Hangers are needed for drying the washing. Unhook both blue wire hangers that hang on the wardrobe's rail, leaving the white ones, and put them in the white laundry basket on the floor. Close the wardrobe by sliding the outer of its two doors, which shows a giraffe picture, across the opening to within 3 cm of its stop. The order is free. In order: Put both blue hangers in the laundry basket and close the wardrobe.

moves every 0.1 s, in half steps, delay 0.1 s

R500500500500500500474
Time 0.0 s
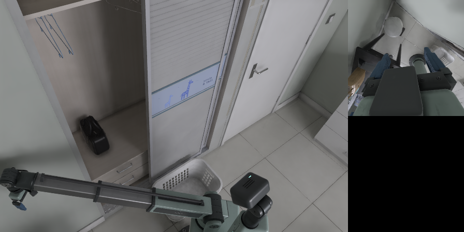C550 R336829381500600500516500599094e360780381

R507494505501502506500
R519486513504504513500
R538472528508506521500
R550458542513508528500
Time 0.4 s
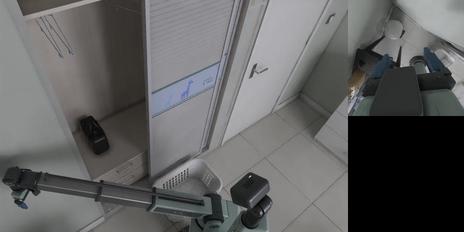C550 R340826383492600503519499598083e368778382

R563444554514510534500
R564440560514512534500
R567436565516512530500
R565434567515512528500
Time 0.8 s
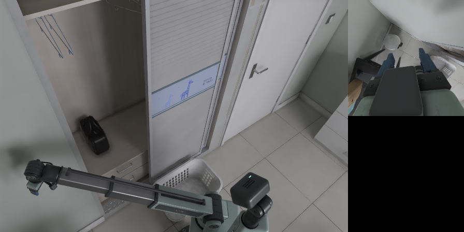C550 R355812397468593516529493596068e393771386

R566432569515512526500
R565432567515512524500
R565434565514512522500
R567434567514512522500
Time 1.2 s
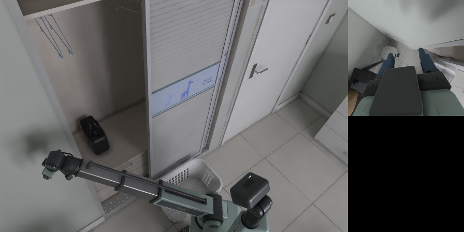C550 R369798411454584529538490592068e414763392

R567434565514512520500
R569432567514514520500
R569430567512514520500
R569432565512512520500
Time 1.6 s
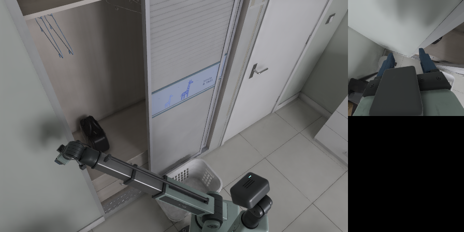C550 R381786423447575539547488588068e432757398

R569430569514512522500
R567432567516514521500
R564430570514514522500
R558428573514514522500
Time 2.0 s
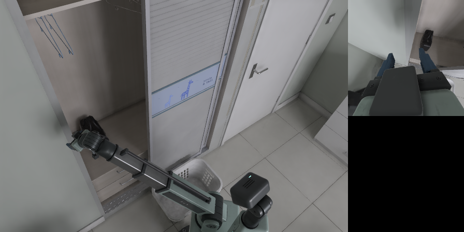C550 R397769439440560552558488581068e448751404

R553428580514514522500
R545428579514514522500
R536424585516514523500
R522422589516516523500
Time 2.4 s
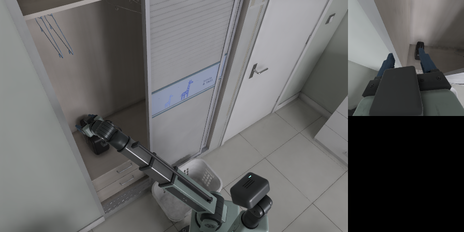C550 R406753457437544564567490573068e459746413

R507426592515516524500
R495424594515516524500
R482428593515514524500
R474428594516514523500
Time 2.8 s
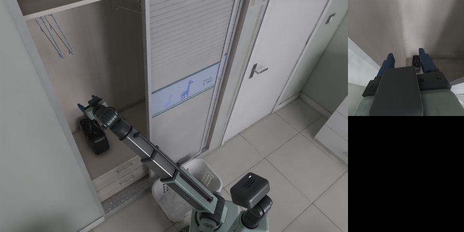C550 R404740473438529573575495566068e457740425

R473434586514514520500
R475442574511512518500
R482456556509508515500
R490472536508506509500
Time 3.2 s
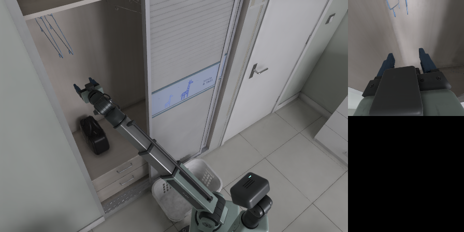C550 R399728489441515580580499559068e450736436

R495484519
R497494507502502502500
hold
hold
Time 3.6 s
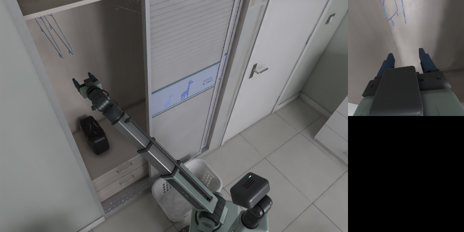C550 R399726492443512581581500558068e449736437

R500498502498500500468
R496488511496500499500
R490476522493500495500
R482462536490500492500
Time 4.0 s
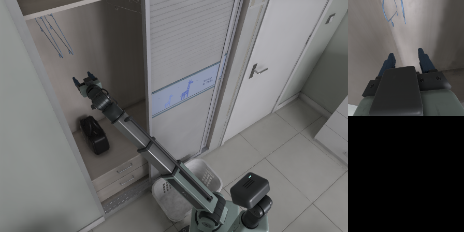C550 R398724494443515581582500558055e447732440

R478452545486500488500
R476446549484500489500
R476448549484500489500
R475452551486500490500
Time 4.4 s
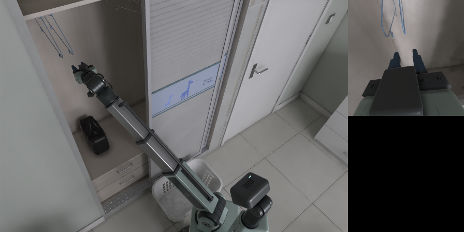C550 R393713504444528578581500558036e441714450

R472462550490500492500
R469474552493500495500
R465486551
R461494556
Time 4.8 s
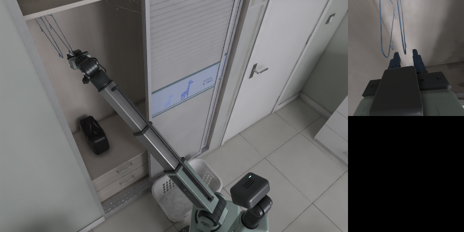C550 R387707514445534576581500558036e434705461

R463496552
R471498540
R482498524
R492500512
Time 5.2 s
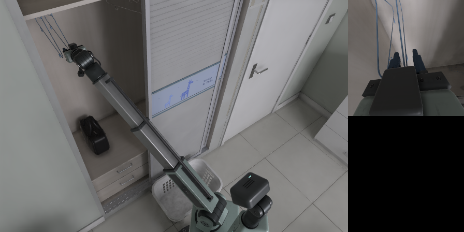C550 R381707523445534577581500558036e428704469

hold
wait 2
R500498500500500500464
hold
R500500500
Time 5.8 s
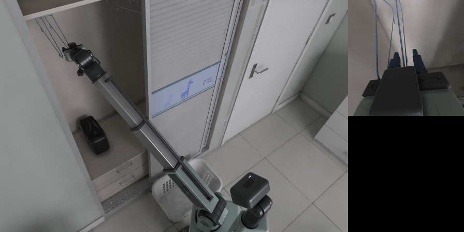C550 R380706523445534577581500558036e427704469

hold
hold
hold
hold
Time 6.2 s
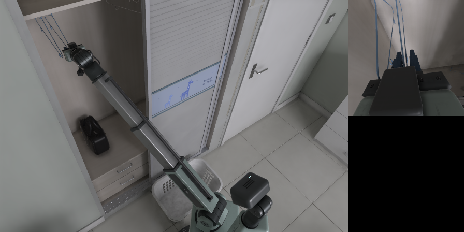C550 R380707523445534577581500558013e427704469

hold
hold
hold
R502496500
R504486497
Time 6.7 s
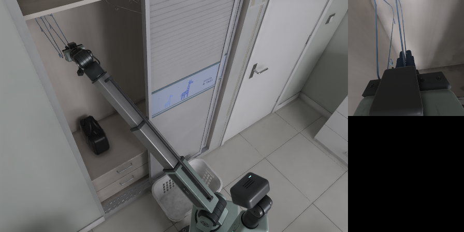C550 R380707523445534577581500558006e427704469

R503478495
R503476493
R505478493
R506476491
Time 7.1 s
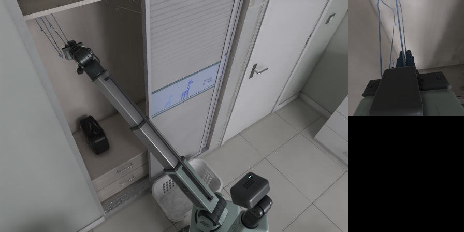C550 R381702522445534576581500558006e428699468

R508476488
R511474484
R516478477
R521482470
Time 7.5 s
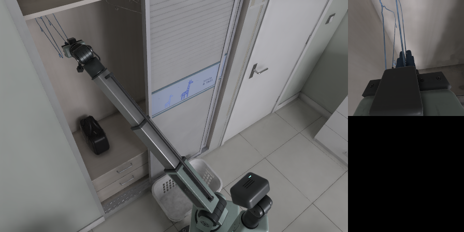C550 R383697519445534576581500558006e430695465

R524496465
R528508462
R523512469
R512506486
